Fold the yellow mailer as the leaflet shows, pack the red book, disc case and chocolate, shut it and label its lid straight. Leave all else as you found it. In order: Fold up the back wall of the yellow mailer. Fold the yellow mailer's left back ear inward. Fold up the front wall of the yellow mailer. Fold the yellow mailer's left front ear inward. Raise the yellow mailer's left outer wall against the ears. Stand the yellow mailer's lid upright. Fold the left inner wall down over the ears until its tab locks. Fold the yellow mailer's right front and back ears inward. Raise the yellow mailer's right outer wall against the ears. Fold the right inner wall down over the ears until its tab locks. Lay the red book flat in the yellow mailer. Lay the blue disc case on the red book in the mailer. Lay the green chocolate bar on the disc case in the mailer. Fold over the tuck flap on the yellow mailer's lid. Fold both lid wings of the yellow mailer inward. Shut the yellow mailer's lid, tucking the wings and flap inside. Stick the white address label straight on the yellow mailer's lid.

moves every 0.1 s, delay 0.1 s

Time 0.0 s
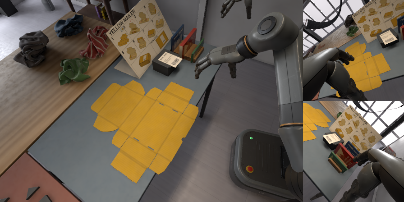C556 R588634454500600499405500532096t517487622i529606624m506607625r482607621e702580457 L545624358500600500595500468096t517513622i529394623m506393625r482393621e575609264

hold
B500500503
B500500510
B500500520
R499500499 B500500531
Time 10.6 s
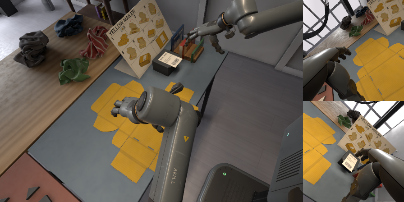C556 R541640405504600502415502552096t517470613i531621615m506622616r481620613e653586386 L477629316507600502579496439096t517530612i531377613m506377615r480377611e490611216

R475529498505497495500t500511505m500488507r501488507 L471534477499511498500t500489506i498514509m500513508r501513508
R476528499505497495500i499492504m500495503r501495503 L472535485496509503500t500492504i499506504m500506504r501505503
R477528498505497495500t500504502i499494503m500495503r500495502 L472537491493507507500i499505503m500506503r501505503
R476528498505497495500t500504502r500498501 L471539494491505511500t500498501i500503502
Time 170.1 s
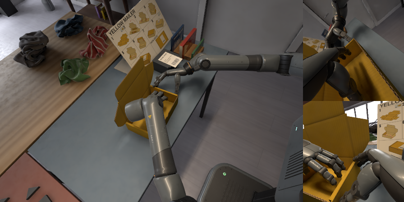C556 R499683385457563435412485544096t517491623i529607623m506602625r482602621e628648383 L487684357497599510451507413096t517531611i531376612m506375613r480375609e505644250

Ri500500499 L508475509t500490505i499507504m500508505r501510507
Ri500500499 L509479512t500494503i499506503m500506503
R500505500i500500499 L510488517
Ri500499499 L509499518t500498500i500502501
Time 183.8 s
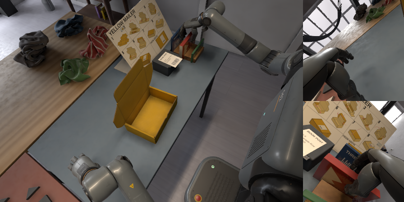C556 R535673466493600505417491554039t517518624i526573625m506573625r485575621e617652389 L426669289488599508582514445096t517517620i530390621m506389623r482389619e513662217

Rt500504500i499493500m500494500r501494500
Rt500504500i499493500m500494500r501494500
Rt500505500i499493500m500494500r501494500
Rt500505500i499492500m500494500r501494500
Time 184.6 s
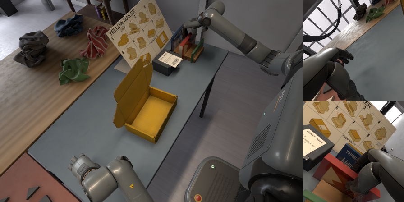C556 R535673466493600505417491554017t517525624i524558626m506559625r486560621e617652389 L426669289488599508582514445096t517517620i530390621m506389623r482389619e513662217

Rt501514497i499493497m500498498r501492500
Rt502525494i499488496m500497498r500498499
Rt503532490i499484494m500495497r500495498
R501499500m500494497r500494497
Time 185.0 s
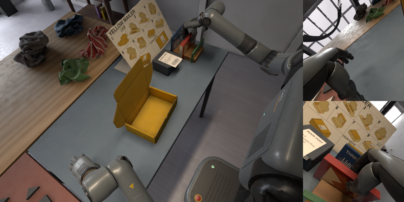C556 R535673466493600505416491554015t517525624i524556625m506557625r487556622e617652390 L426669289488599508582514445096t517517620i530390621m506389623r482389619e513662217

Rt503529490i499483493r500494497
Rm500493497
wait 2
R496484493
R493469489500500498500
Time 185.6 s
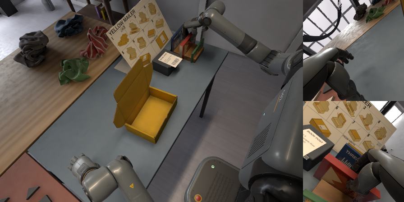C556 R535672466493600504416492554014t517526624i524557625m506557625r487557621e617652390 L426669289488599508582514445096t517517620i530390621m506389623r482389619e513662217

R504463504502500493500
R515465518504500490500
R509471504503498491500
R494479479502497495500
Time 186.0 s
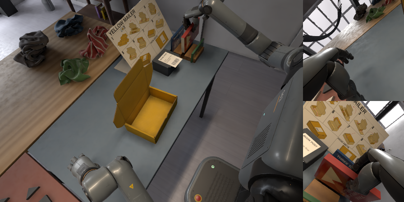C556 R537657469503600509416498554014t517526624i524557625m506557625r487556621e616646395 L426669289488599508582514445096t517517620i530390621m506389623r482389619e513662217

R483485461502497498500r500496498
R478489452501496500500
R476491450500496502500
R476492451500497502500
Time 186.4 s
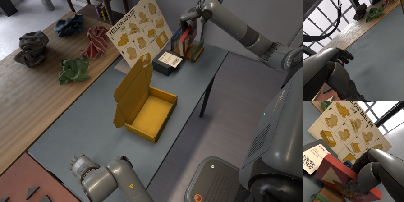C556 R530651451505599511413499549014t517526624i524557625m506557625r487557621e616646395 L426669289488599508582514445096t517517620i530390621m506389623r482389619e513662217

R477492452500497502500
R476492450500496502500
R476493450500496502500
R476494450500497502500e484508495
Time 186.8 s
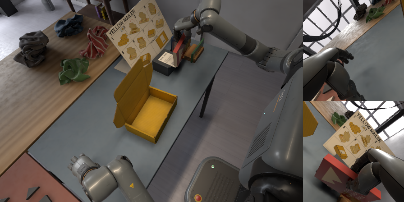C556 R520648429501599512410495544014t517526624i524557625m506557625r487557621e613650392 L426669289488599508582514445096t517517620i530390621m506389623r482389619e513662217

R476498451
R475502452500499502500
R474505452
R475505452500500502500
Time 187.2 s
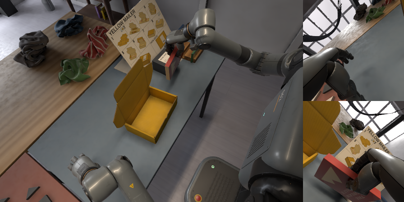C556 R509648408498599512410493542014t517526624i524557625m506557625r487557621e606653390 L426669289488599508582514445096t517517620i530390621m506389623r482389619e513662217

R474505452500501504500
R473505453500501506500
R472505454501500509500
R471505455503500513500
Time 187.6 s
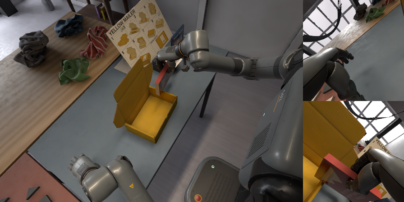C556 R497650386491599513411486543014t517526624i524557625m506557625r487557621e597656386 L426669289488599508582514445096t517517620i530390621m506389623r482389619e513662217

R470504455504501515500
R470504456504501515500
R469504456504500515500
R471504459503500515500
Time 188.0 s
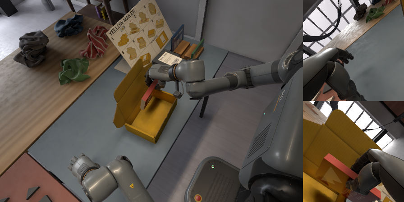C556 R483652366470594519417465543014t517526624i524557625m506557625r487557621e591661379 L426669289488599508582514445096t517517620i530390621m506389623r482389619e513662217

R483502475502500509500
R495500492501500503500
hold
hold
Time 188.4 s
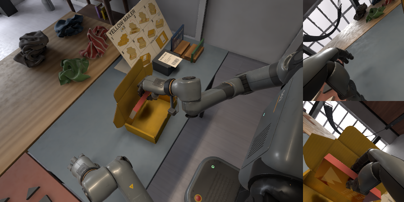C556 R477653357460589522421455542014t517526624i524557625m506557625r487557621e586663373 L426669289488599508582514445096t517517620i530390621m506389623r482389619e513662217

hold
hold
R504518498504501507500e521503502
R508537496508501514500e539507501
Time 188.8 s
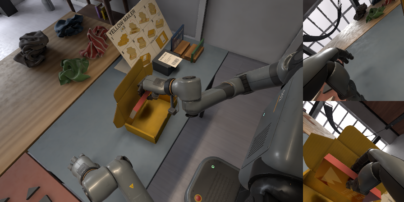C556 R477653357458588522423453542014t517526624i524557625m506557625r487557621e587663373 L426669289488599508582514445096t517517620i530390621m506389623r482389619e513662217

R510545495509500517500e542507498
R509544495509499516500e534505496
R506537495507499512500e521503496
R503526497504500507500e510501498
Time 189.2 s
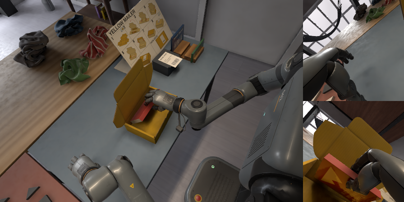C556 R480672356440573533436431535014t517526624i524557625m506557625r487557621e603666373 L427669289488599508582514445096t517517620i530390621m506389623r482389619e513662217

R501512499502500504500
R500503500
hold
R500499500
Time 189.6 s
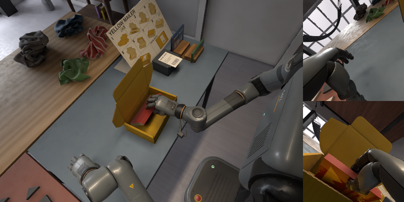C556 R480677355436569535440427533014t517526624i524557625m506557625r487557621e605666373 L426669289488599508582514445096t517517620i530390621m506389623r482389619e513662217

Rt503522493i499488495m500496498r500497499
Rt501508499i500496499m500499500r500499500
R500500500501500501500t500499500i500501500m500501500r500501500
Rt500499500i500501500m500501500r500501500
R500501501500500501500t500499500i500502500m500502500r500502500
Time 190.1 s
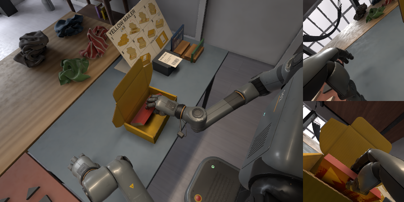C556 R480677355436568535440427532017t517524624i524558625m506558625r486558621e605666373 L426669289488599508582514445096t517517620i530390621m506389623r482389619e513662217

R500501501499500499500t500499500i500502500m500503500r500503500
R500502500498500496500t500496500i501507500m500507500r499508500
R500503500496500493500t500492499i501513500m500513500r499509500
R501504500495500492500t500487499i502517500m500514500r499513500
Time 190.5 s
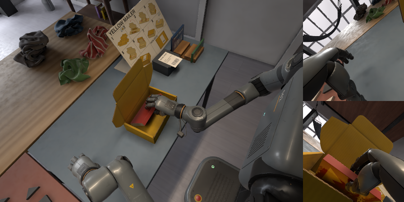C556 R480678355438571534438430534026t517520624i525563625m506563625r486563621e605666372 L426669289488599508582514445096t517517620i530390621m506389623r482389619e513662217

R500505500495500491500t500482498i502518499m500515500r499516500
R499506500495500491500t500480498i502517500m500516500r498519500
R499506500495500491500t501484498i501511500m500513500
R499506500495500491500r499508500
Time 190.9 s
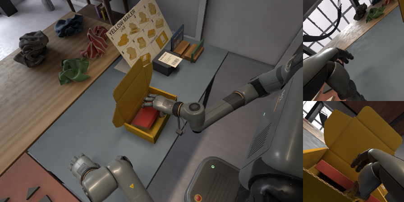C556 R481681355449581528429442539068t517499622i527585625m506583625r484583621e604667371 L426669289488599508582514445096t517517620i530390621m506389623r482389619e513662217

R499506500495500491500
R499506501495500491500t500502501
R500507501494500490500t500505501
R500508501494500488500t499507501
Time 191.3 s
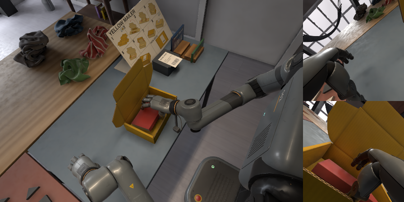C556 R481684355461589521421455543077t518493622i527587625m506588625r484587621e601667370 L426669289488599508582514445096t517517620i530390621m506389623r482389619e513662217

R500509500493500488500t499507501e487498502
R500506500494500489500t499506501
R499488501497500493500t500505501
R498472501t500505501
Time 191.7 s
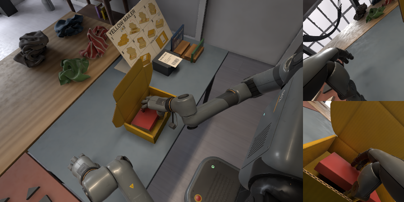C556 R481687355477596513415473546071t517500623i527587625m506588625r484587621e596667371 L426669289488599508582514445096t517517620i530390621m506389623r482389619e513662217

R499477500t500504500
hold
Rt500502500
hold
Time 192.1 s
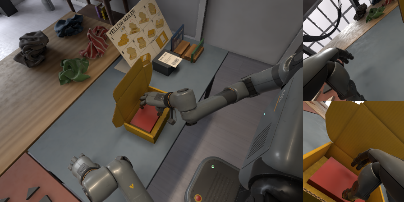C556 R481680355477597513415474546066t517505623i527587625m506588625r484587621e593666371 L426669289488599508582514445096t517517620i530390621m506389623r482389619e513662217

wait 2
R503479509t500506500i500497500m500494500r500495500
R508460519t500511500i499491500m500489500r501490500e497492513
R513458527499500499500i499490500m500495500r500495500e501490517
R518467533498500497500t500504500i500497500m500495500r500495500e507491516
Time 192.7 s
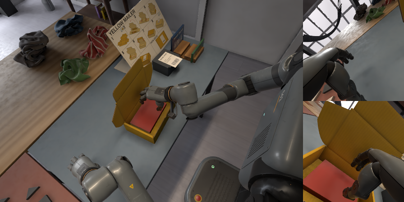C556 R482671359477596513415474546056t517510624i527584625m506583625r484583621e592664374 L426669289488599508582514445096t517517620i530390621m506389623r482389619e513662217

R522477538498500496500t500498500i500500499m500499500r500497500e515492516
R525486542498501496500t500504499i500496499m500496499e521492515
R527489544498501496500t500501500i500497500m500498500
R527489544498501496500t500505500i500497500m500498500
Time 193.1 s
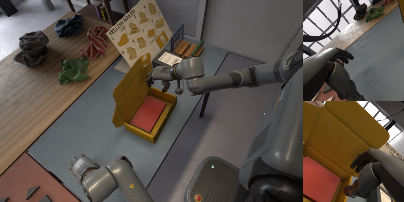C556 R491661376482598510414480547047t517514624i526579624m506578625r485578621e598660381 L426669289488599508582514445096t517517620i530390621m506389623r482389619e513662217

R526490544498501495500t500500501i500501500m500500501
R525491545498500495500m500501500
R522493546498501496500t500499500i500501500
R520494549498501497500m500500499
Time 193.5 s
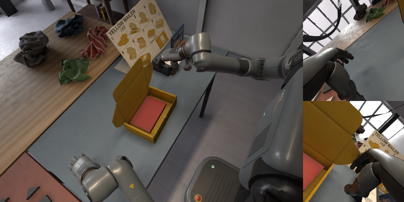C556 R503656396489599506413487548044t517517624i526577625m506577625r485577621e608657386 L426669289488599508582514445096t517517620i530390621m506389623r482389619e513662217

R517496550498501497500
R514498550499502497500
R513499551500502498500
R513500551499502498500
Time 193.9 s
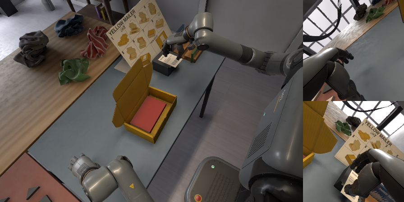C556 R510655418493600503414493550044t517517624i526577625m506577624r485577621e612652390 L426669289488599508582514445096t517517620i530390621m506389623r482389619e513662217

R513500550499502498500
R513499550499502498500
R514499551499502498500
R513500551500502498500
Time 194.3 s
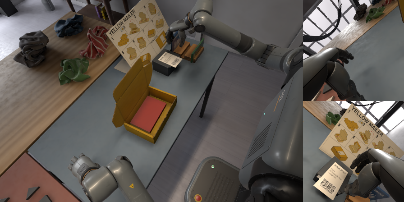C556 R516655440497600501415497552044t517517624i526577625m506577624r485577621e612647395 L426669289488599508582514445096t517517620i530390621m506389623r482389619e513662217

R511501551500502498500
R509503551500502499500
R504508551500501499500
R499511547
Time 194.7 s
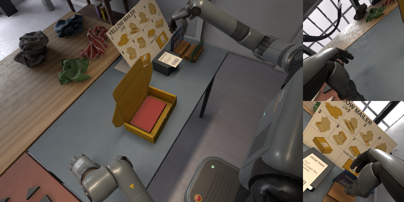C556 R520656463499600500416500554044t517517624i526577625m506577624r485577621e608640401 L426669289488599508582514445096t517517620i530390621m506389623r482389619e513662217

R498508528
R499503509
hold
hold
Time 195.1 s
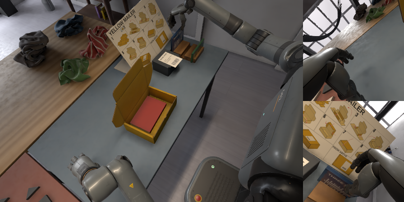C556 R520659476500600499416501554044t517517624i526577625m506577624r485577621e601635403 L426669289488599508582514445096t517517620i530390621m506389623r482389619e513662217

hold
hold
R499501500
R499501500
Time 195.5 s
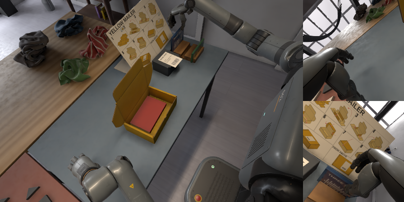C556 R520659476500600500416500554044t517517624i526577625m506577624r485577621e601635403 L426669289488599508582514445096t517517620i530390621m506389623r482389619e513662217

hold
hold
R500513500t500503500i500497500m500498500r500497500
R500525500t500505500i500495500m500496500r500495500
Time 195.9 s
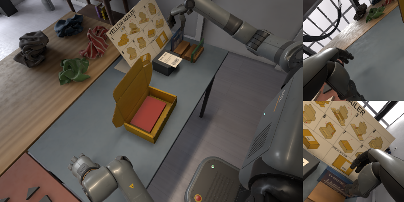C556 R520660476500600500416500554044t517517624i526577625m506577624r485577621e601635403 L426669289488599508582514445096t517517620i530390621m506389623r482389619e513662217

R500524500t500505500r500495500
R501516501t500505500i500495500m500496500r500495500
R500507500t500504500i500495500m500496500r500495500
Rt500504500m500496500r500495500
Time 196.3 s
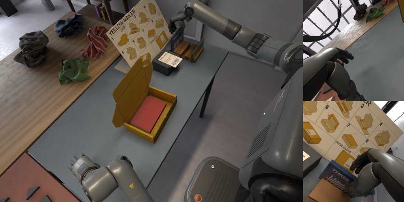C556 R520669476500600500416500554033t517522624i526571625m506572624r485571621e601638402 L426669289488599508582514445096t517517620i530390621m506389623r482389619e513662217

Rt500504500i500495500m500496501r500495500
Rt500505500i500496500m500496501r500495500
Rt500505500i500495500m500495500r500495500
Rt500505500i500495500m500494500r500495500
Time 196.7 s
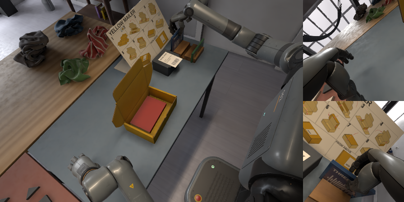C556 R520669476500600500416500554023t517527624i525566625m506567625r486565621e601638401 L426669289488599508582514445096t517517620i530390621m506389623r482389619e513662217

Rt500505500i500495500m500494500r500495500
Rt500505500i500495500m500495500r500494500
Rt500505500i500495500m500494500r500494500
Rt500505500i500495500m500494500r501494500
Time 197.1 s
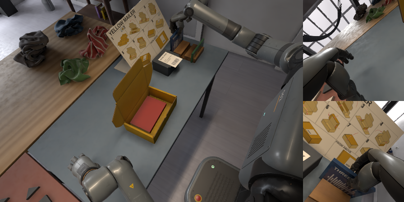C556 R520669476500600500416500554011t517533624i525560625m506560625r486558621e601638401 L426669289488599508582514445096t517517620i530390621m506389623r482389619e513662217

Rt500500499i500495500m500494500r500499500
Rt500503499i500498500m500499499r500498499
Rt501509498i500498499m500499499r500497499
Rt501515496i500496498m500498498
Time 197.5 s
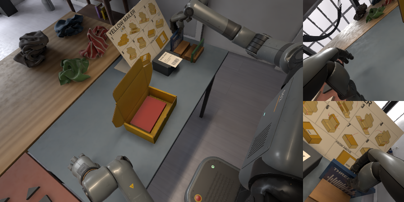C556 R520669476500600500416500554008t517532624i524556625m506556625r487556621e601638401 L426669289488599508582514445096t517517620i530390621m506389623r482389619e513662217

R501500500t501517495i500494497m500496498
Rr500496498
hold
Rt502515495
Rr500497499
hold
R498491496500500500500
R493477489
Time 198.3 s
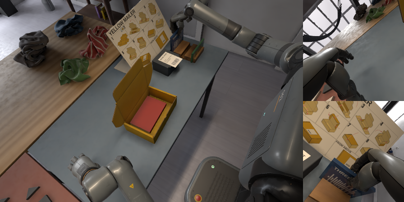C556 R520669476500600500416500554006t517535624i524557624m506557625r487556621e601638401 L426669289488599508582514445096t517517620i530390621m506389623r482389619e513662217

R495465480503497500500
R504459472508491499500
R507461464510489499500
R503469458508491501500
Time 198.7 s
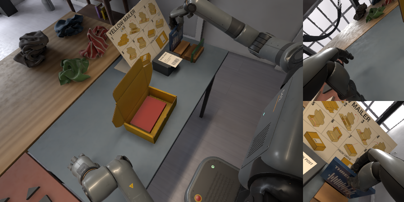C556 R519655468500600506413497548006t517535624i524558624m506557625r487555621e606638402 L426669289488599508582514445096t517517620i530390621m506389623r482389619e513662217

R495480453504494502500
R487490450501496503500
R483495447499498504500
R483497448498499504500
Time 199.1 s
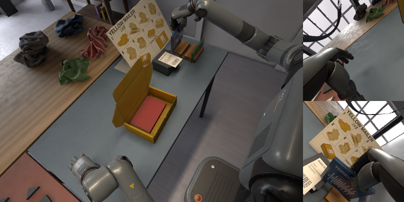C556 R517645449496599514408490539006t517535624i524558624m506557625r487555621e613641399 L426669289488599508582514445096t517517620i530390621m506389623r482389619e513662217

R483496447498498504500
R484496448499499504500
R483497448499500505500
R483499448500501506500
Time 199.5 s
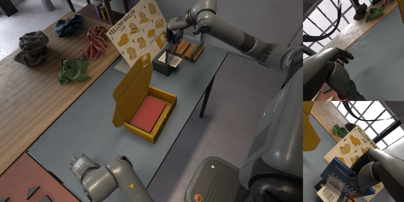C556 R510644425489599513409485538006t517535624i524558624m506557625r487555621e612647395 L426669289488599508582514445096t517517620i530390621m506389623r482389619e513662217

R483499448501502506500
R483499448501503505500
R482499448502503506500
R482500449502503506500
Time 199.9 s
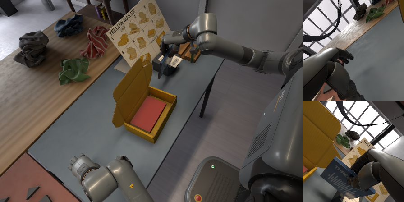C556 R503643402482597514412477541006t517535624i524558625m506557625r487555621e608652391 L426669289488599508582514445096t517517620i530390621m506389623r482389619e513662217

R481502448502503507500
R481505449503502509500
R479510451504501511500e487511486
R477515454505501513500t500513496i499492498r500497499e492512484
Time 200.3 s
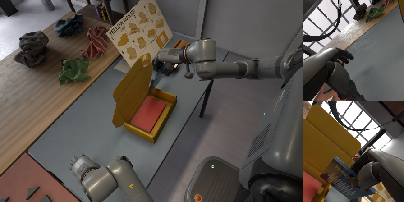C556 R494644379471594519417466543005t517535624i524558625m506557625r487555621e599657385 L426669289488599508582514445096t517517620i530390621m506389623r482389619e513662217

R477518456506500515500e494514481
R477520455507500516500e494514480
R482516465505500513500
R492506484
